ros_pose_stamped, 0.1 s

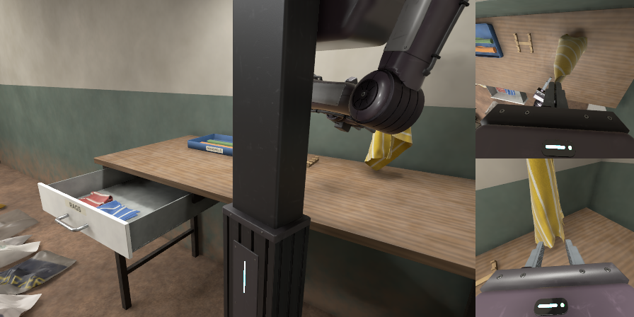R 363 24 1048, 87 -22 -44, -24 -97 0, 43. L 503 4 1253, -22 20 -95, 15 -96 -24, 2. Base. Camera -515 -378 1202, 62 73 -28, 76 -65 0
right_pose: {position: {x: 0.3630, y: 0.0240, z: 1.0477}, orientation: {x: 0.842, y: -0.102, z: 0.525, w: 0.065}}
right_gripper: {position: 0.0431}
left_pose: {position: {x: 0.5030, y: 0.0036, z: 1.2528}, orientation: {x: -0.984, y: -0.090, z: 0.104, w: 0.110}}
left_gripper: {position: 0.0018}
base: {forward: 0.0000, left: 0.0000, turn_left: 0.000}

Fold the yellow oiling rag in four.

right_pose: {position: {x: 0.3630, y: 0.0238, z: 1.0477}, orientation: {x: 0.842, y: -0.102, z: 0.525, w: 0.065}}
left_pose: {position: {x: 0.5030, y: 0.0035, z: 1.2528}, orientation: {x: -0.984, y: -0.091, z: 0.104, w: 0.111}}
left_gripper: {position: 0.0000}
